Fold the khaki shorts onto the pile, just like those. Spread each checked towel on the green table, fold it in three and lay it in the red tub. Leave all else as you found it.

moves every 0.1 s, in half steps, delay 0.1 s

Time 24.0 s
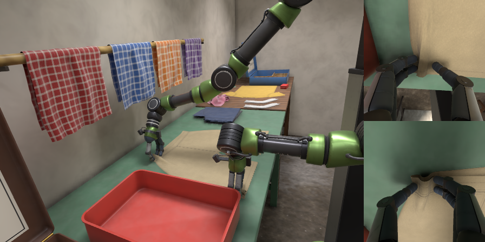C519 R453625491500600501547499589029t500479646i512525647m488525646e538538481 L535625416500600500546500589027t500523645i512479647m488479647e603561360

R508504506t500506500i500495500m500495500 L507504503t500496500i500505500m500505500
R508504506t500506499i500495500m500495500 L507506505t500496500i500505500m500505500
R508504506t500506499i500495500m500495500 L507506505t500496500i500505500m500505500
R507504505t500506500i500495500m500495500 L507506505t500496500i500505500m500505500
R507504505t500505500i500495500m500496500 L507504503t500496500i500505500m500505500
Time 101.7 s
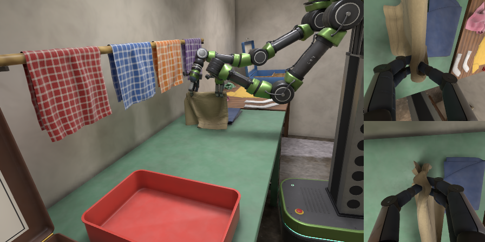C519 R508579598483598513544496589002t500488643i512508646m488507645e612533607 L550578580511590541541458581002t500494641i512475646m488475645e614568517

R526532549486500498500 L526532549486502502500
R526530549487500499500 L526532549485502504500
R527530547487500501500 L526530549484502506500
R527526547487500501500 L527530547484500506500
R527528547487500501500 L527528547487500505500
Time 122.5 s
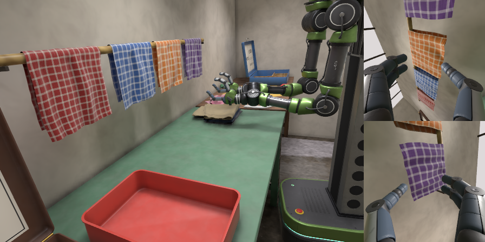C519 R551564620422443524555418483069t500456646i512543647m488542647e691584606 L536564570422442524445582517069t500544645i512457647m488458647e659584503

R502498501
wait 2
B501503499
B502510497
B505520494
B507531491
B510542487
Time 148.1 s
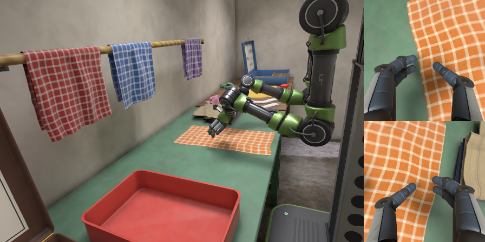C519 R548612558455586525522484596032t500475645i512524646m488524646e657584535 L525612513453586522565516574033t500526645i512476646m488476646e606584437

R415496543474532499500 L417498544514468478500
R415498543479526493500 L417498544508472477500
R415498543482520486500 L417500544500480476500
R415500543485512480500 L416500546493484477500
R414502545486508476500 L415502543489488475500
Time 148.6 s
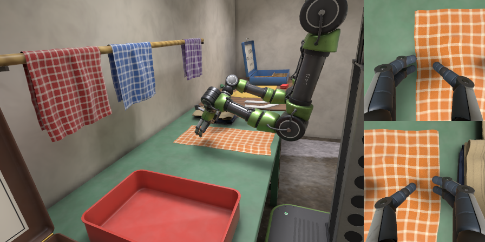C519 R531612566465592519538495592032t500475645i512524646m488524646e637581543 L509612522464592518552504585033t500526645i512476646m488476646e589581450

R415504543486506476500 L417504544488490477500
R418506542488506477500 L420506543488492477500
R420506541490506478500 L422506542490492478500
R425508541489506480500 L426506539490492478500
R428508538491506481500 L431508537491492481500
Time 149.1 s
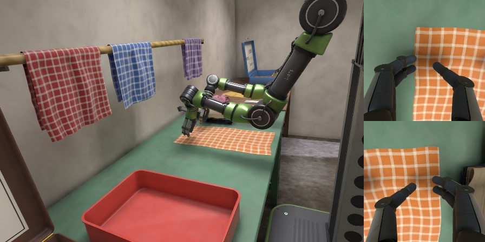C519 R515614575481597512541497591032t500475645i512524646m488524646e613571553 L493614531479597509547503588033t500526645i512476646m488476646e568572463

R434508536490506483500 L434508536492492483500
R438506532491504485500 L440508532491494485500
R446504528492504488500 L448504529493494486500
R463502519495502491500 L465502520
hold
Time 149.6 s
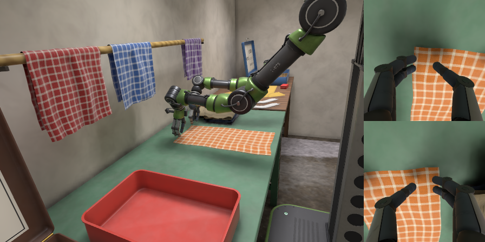C519 R503616581491599507544497590032t500475645i512524646m488524646e596557560 L481616537489599502544503590033t500526645i512476646m488476646e552558472

L495498502
hold
hold
hold
hold
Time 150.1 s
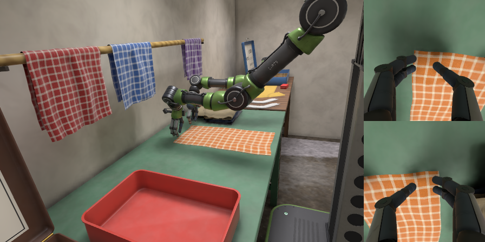C519 R502616581492599507544497590032t500475645i512524646m488524646e595555561 L480616537490599502543502590033t500526645i512476646m488476646e551557473

hold
R503496499
L505496498
hold
hold
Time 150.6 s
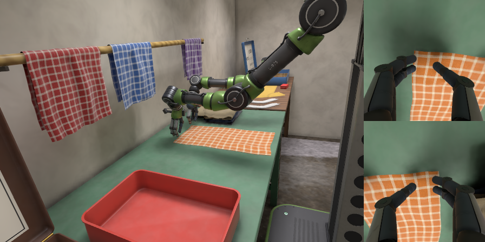C519 R502616581492599507544497590032t500475645i512524646m488524646e595555561 L480616537490599502544502590033t500526645i512476646m488476646e552557473

hold
R503498499
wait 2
R504506502 L501506498499500497500
R503514503499500497500 L501516498
R502524505498500495500 L500526500498500495500
R501530507498500495500 L499532502498500495500
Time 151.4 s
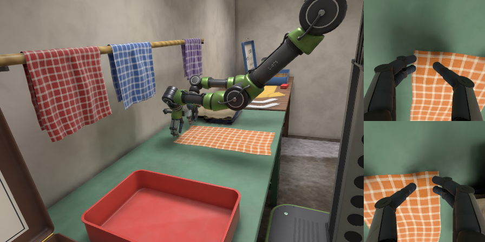C519 R502618582493600506544497590032t500475645i512524646m488524646e594554561 L480618537491600502543502590033t500526645i512476646m488476646e551556473

R501532507498500495500 L499530502496500494500
R501528507498500495500 L502528501
R502516505 L503516499
R504508502
hold
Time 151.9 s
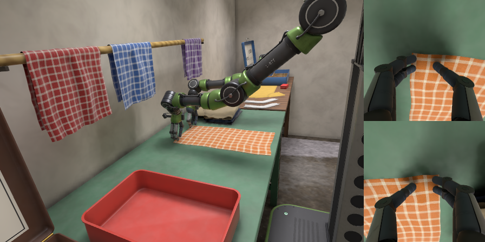C519 R502623583497600505544497590032t500475645i512524646m488524646e590549563 L480623538494600500544503590033t500526645i512476646m488476646e548553475

hold
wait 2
R503500499 L503500499
R503502499 L503502499
R503504499 L503504499
R503504499 L503506499
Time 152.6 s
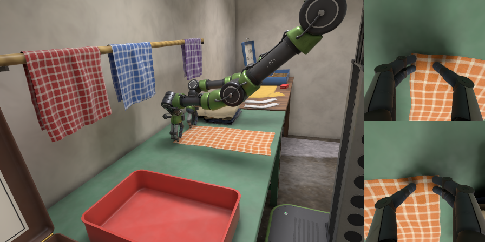C519 R502624583497600505544497590032t500475645i512524646m488524646e590549564 L480624538494600500544503590033t500526645i512476646m488476646e548553475

R503504499 L501506498
R503504499 L501506498
R503504499 L501504498
R503504499 L503506499
R503506499 L503506499
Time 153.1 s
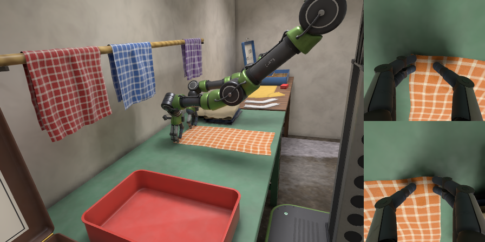C519 R502625583497600505544497590032t500475645i512524646m488524646e589548564 L480625538494600500544503590033t500526645i512476646m488476646e547552475

Rt500499500 L503508499
hold
hold
Rt500499501
hold
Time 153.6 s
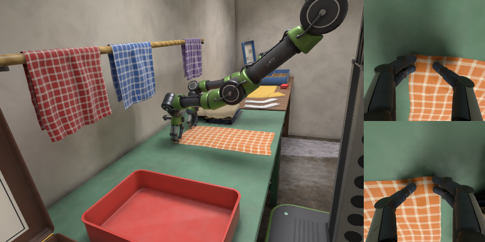C519 R502625583496600505544497590032t500475645i512524646m488524646e589547564 L480626538494600501544502590032t500525645i512476646m488476646e547551476

hold
R503504497t500504500i500496500m500496500 Lt500496500i500504500m500504500
R502504496 L504506500
R501504494t500504500i500496500m500495500 L505504502i500504500m500504500
R501504492t500504500i500496500m500495500 L507504503t500497500i500504500m500504500
R501504492t500504500i500496500 L507504503t500497501i500504501m500504501
R501502492i500496500m500496500 L508506506t500497501i500504501
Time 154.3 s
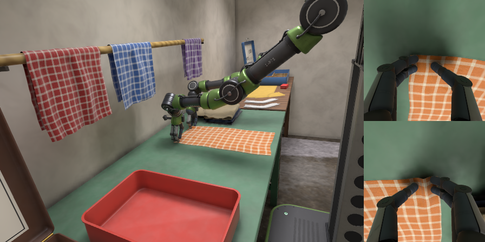C519 R501625583496600505544497590022t500480645i512519646m488519646e589547564 L480626539494600500544502590023t500521645i512481646m488480646e547551476

R501504492t500503500i500496500m500496500 L508506506t500497501i500505500m500504501
R500504491t500503500i500496500m500496500 L508506506t500496500i500506499m500505500
R500504489t500503500i500496500m500496500 L508506506t500496500i500506499m500505500
R500504489t500503501i500496501m500496501 Lt500496500i500506500m500505500
R500504489t500503501i500496500m500496500 L508504506t500496500i500505500m500505500
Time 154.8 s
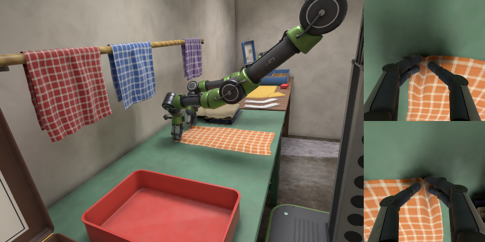C519 R501626581496600505544497590011t500485645i512513646m488513646e588547563 L481626540494600500544503590010t500514645i512489646m488486646e547551477

R500504489t500503501i500495500m500496500 Lt500496500i500505500m500504500
Rt500504500i500495500m500495500 L507506505t500496500i500505500m500504500
Rt500504500i500495500 Lt500496501i500505500m500504501
Rt500504501i500495500m500496501 Lt500496501i500505500m500504501
Ri500494500m500496501 L505504498t500496500i500506499m500504500
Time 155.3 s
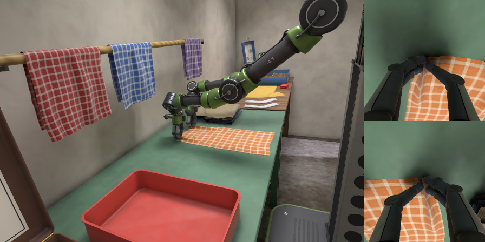C519 R500625580496600505544497590000t500491645i512507647m488508646e588547563 L481625541494600500544503590000t500509646i512494647m488491647e547550478

Rt500505500i500494499m500495500 Lt500500499m500506500
Rt500500499i500494499m500494499 Li500505499
Rt500508497i500493497m500494498 Li500503499m500504500
R505506498t500519490i500484492m500485493 Lt500486494i500510495m500508496
Rt500530482i500476486m500478487 Lt500475487i500518490m500516491
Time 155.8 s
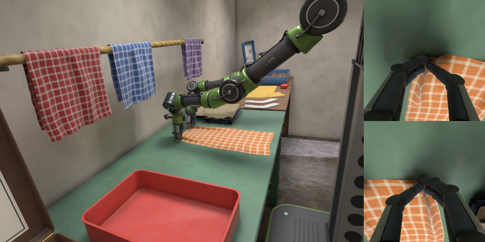C519 R500625580496600505544497590000t500492646i512504648m488505647e588547563 L481625541494600500544503590000t500511646i512497647m488496647e547551478

Rt500532479i500474484m500476485 Lt500468480i500525484m500522486
R505504498m500476486
Ri500475485 Li500524485
Lm500521488
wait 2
R511496496499500502500 L506496496
R516490494498500504500 L510488491502500501500
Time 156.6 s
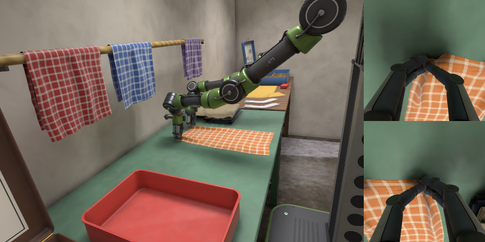C519 R500625580496600505544497590000t500493645i512503647m488504646e588548562 L482626541494600500544502590000t500508645i512498647m488497645e548551477

R521482492499500506500 L516480489504500502500
R524474491499502506500 L518472488505500502500
R526468490501502507500 L521468487505502504500
R529468489500502509500 L522468486507502505500
R530468487502500510500 L524468485506502507500
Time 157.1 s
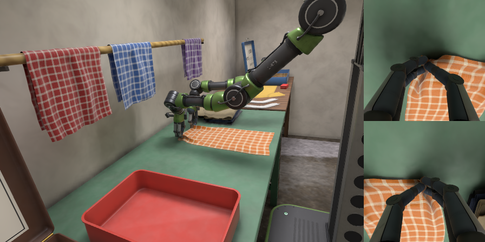C519 R504622579492600505544499590000t500493645i512503647m488504646e597558559 L484622540492600503544501590000t500508645i512498647m488497645e553558473

R532468486504500511500 L527468484507500510500
R535466485505500513500 L532466481506500511500
R538466484507500514500 L535466480507500514500
R540466483507500514500 L538466479507500514500
R540466483507500514500 L540466478506500516500
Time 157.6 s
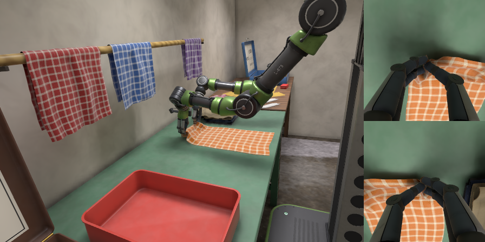C519 R510615576484598508544500590000t500493645i512503647m488504646e608567555 L489615537485599508544500590000t500508645i512498646m488497646e563567467

R541466481507500514500 L543466477506500516500
R542466479509500515500 L543464477506500516500
R545464478508500517500 L544464476508500517500
R546464479510500517500 L544464476508500517500
R549462478509500519500 L546462475509500519500
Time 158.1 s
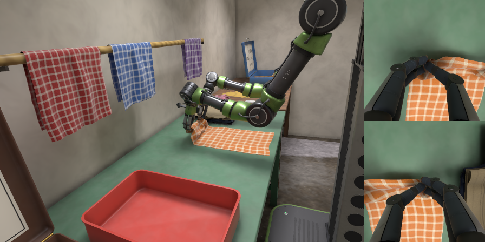C519 R517609572474596512544500590000t500493645i512503647m488504646e620575550 L497608533474596513544500590000t500508645i512498646m488497646e574575460

R549460478511500520500 L548460475510500522500
R550458476512500523500 L551458474512500523500
R553460475512500523500 L551460474512500523500
R553464473511500525500 L552462473511500525500
R553468473511500525500 L552468473511500525500
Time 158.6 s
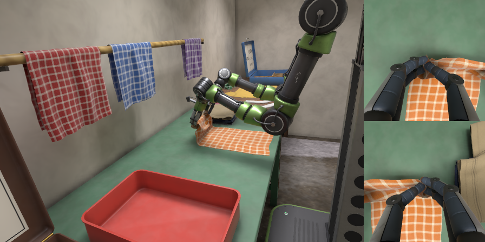C519 R527601568460590519544500590000t500493645i512503647m488504646e634581544 L506601528461590520545500590000t500508645i512498646m488497646e587581452

R551478474513500525500 L552478473513500525500i500523486
R553488475514500524500 L553488473513500525500
R553502475514500524500 L553502473513500525500
R553512475514502524500 L553512475511500525500
R553524475513500525500 L551524474511500525500
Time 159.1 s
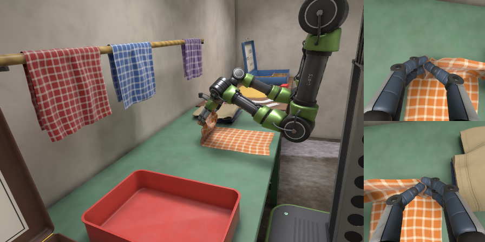C519 R536598563446580526544500590000t500493645i512503647m488504646e653584537 L516597523446580527545500589000t500508645i512498646m488497646e603584441

R551532474511500525500 L551532474512500523500
R551538474511500525500 L549538474512500523500
R550540476512500523500 L549540474512500523500
R547540477512500523500 L548540475512500523500
R547540477510500522500 L546538475512500523500
